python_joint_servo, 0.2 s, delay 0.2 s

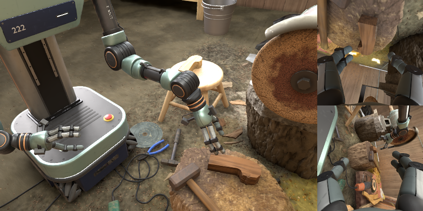R joints -46 6 105 107 -50 -105, 258 -84 357, 61 77 -19, 33 -2 94, 102, tips 0 -60 145, 12 59 147, -12 59 147. L joints 15 -4 80 -11 -60 -61, 634 234 342, 57 10 -81, -40 90 -16, 83, tips 0 51 145, 12 -49 147, -12 -49 147. Torso joints 284. Camera 849 -280 950, -53 55 -64, 75 66 -5
right.servo_j([-0.805, 0.100, 1.835, 1.862, -0.877, -1.840])
right.gripper.move(0.102)
right.move_thumb(0.000, -0.060, 0.145)
right.move_index(0.012, 0.059, 0.147)
right.move_middle(-0.012, 0.059, 0.147)
left.servo_j([0.263, -0.070, 1.403, -0.196, -1.055, -1.067])
left.gripper.move(0.083)
left.move_thumb(0.000, 0.051, 0.145)
left.move_index(0.012, -0.049, 0.147)
left.move_middle(-0.012, -0.049, 0.147)
torso.move(0.284)

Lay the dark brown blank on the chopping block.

right.servo_j([-0.805, 0.100, 1.835, 1.861, -0.877, -1.839])
right.gripper.move(0.103)
left.servo_j([0.183, -0.079, 1.569, -0.196, -1.139, -1.091])
left.gripper.move(0.084)
left.move_index(0.012, -0.050, 0.147)
left.move_middle(-0.012, -0.050, 0.147)
